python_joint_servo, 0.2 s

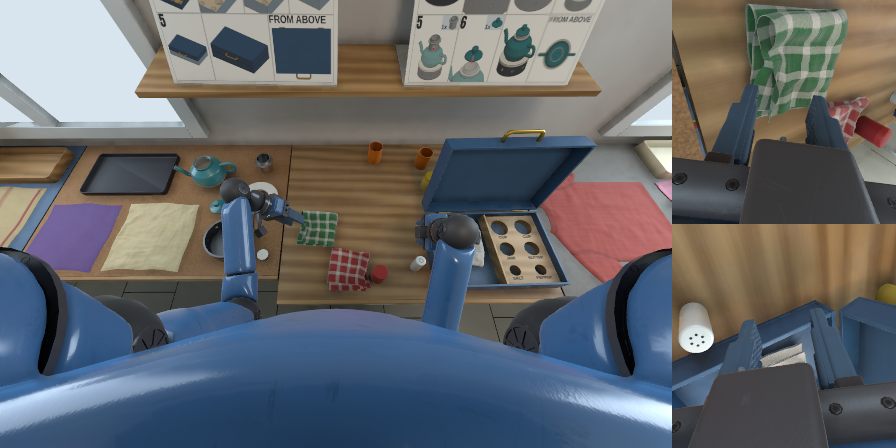R joints 11 -14 136 4 -98 -99, 406 -259 131, 42 0 -91, 91 0 42, 44. L joints 8 6 102 38 -106 -5, 473 138 81, 5 -59 -81, -16 -80 57, 43. Torso joints 692. Base. Head 0 63. Camera 93 0 798, 45 0 -89, 0 -100 0
right.servo_j([0.184, -0.246, 2.382, 0.077, -1.707, -1.727])
right.gripper.move(0.044)
left.servo_j([0.138, 0.098, 1.788, 0.657, -1.855, -0.082])
left.gripper.move(0.043)
torso.move(0.692)
base.move(0.000, 0.000, 0.000)
head.move(0.002, 1.099)

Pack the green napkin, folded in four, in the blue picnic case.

left.servo_j([0.107, 0.090, 1.828, 0.602, -1.854, -0.173])
